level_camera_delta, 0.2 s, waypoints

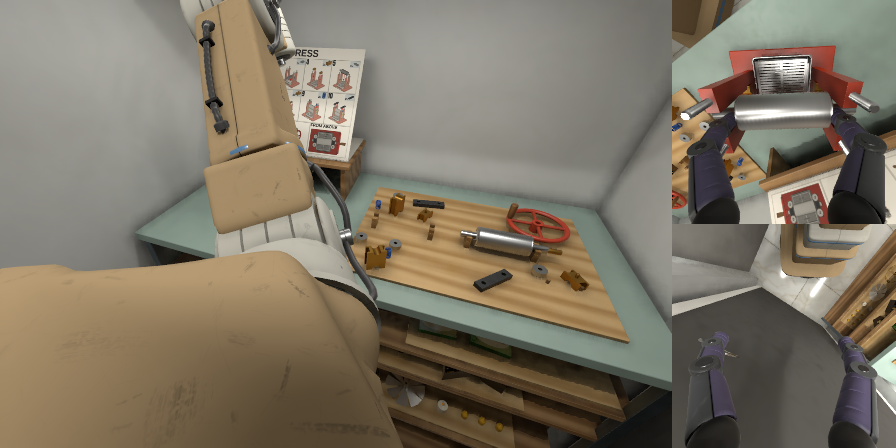R 350 181 -251, 0 100 0, -17 0 99, 126, tips 0 -74 146, 0 74 147. L -164 311 657, 1 100 -1, -69 1 72, 107, tips 0 62 147, 0 -62 147. Base. Head 80 36. Camera 479, 0 59 80, 100 0 0

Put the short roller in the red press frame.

R500500500500500500500 L500522499501500500485t500462499i500558492 B500500500
